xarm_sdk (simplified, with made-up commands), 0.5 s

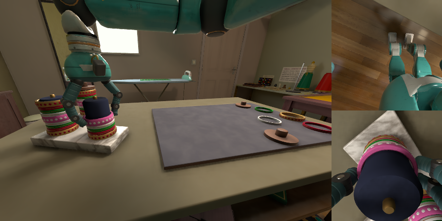R 507 -58 80, 0 2 -100, -25 97 2, 64, tips 0 -41 145, 12 40 146, -12 40 146. L 327 179 304, 0 0 -100, 0 -100 0, 126, tips 0 75 145, 12 -74 147, -12 -74 147. Base. Head -34 20. Camera 180 -52 192, 78 -53 -34, -56 -83 0
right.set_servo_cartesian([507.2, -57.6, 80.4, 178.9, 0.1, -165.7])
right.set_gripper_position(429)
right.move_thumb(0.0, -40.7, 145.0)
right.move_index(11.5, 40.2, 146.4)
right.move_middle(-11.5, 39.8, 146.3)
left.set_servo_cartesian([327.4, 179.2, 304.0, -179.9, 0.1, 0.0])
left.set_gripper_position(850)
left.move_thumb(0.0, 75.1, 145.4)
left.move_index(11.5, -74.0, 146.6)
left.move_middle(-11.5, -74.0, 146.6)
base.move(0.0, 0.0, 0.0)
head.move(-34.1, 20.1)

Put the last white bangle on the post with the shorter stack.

right.set_servo_cartesian([507.0, -57.6, 88.0, 178.8, 0.1, -165.7])
right.set_gripper_position(471)
right.move_thumb(0.0, -43.4, 145.1)
right.move_index(11.5, 43.4, 146.4)
right.move_middle(-11.5, 43.0, 146.3)
left.set_servo_cartesian([327.6, 179.2, 303.9, -179.9, 0.1, 0.0])
base.move(0.0, 0.1, 0.0)
head.move(-33.9, 20.0)
